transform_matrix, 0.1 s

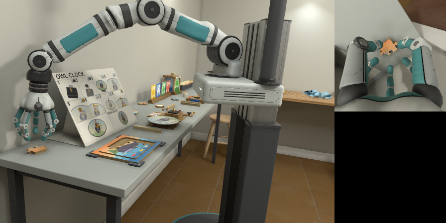R 742 233 67, 9 3 -100, 86 -50 7, 64, tips 0 -40 147, 38 -12 147, 24 32 147, -23 33 147, -38 -12 147. Base. Camera 336 1146 388, -5 -97 -23, -100 3 6
matrix: 0.500 0.861 0.095 0.742 0.863 -0.504 0.031 0.233 0.074 0.066 -0.995 0.067; gripper: 0.064; thumb: 0.000 -0.040 0.147; index: 0.038 -0.012 0.147; middle: 0.024 0.032 0.147; ring: -0.023 0.033 0.147; little: -0.038 -0.012 0.147
base: 0.000 0.000 0.000

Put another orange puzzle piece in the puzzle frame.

matrix: 0.503 0.864 0.023 0.743 0.864 -0.503 0.006 0.230 0.017 0.017 -1.000 0.051
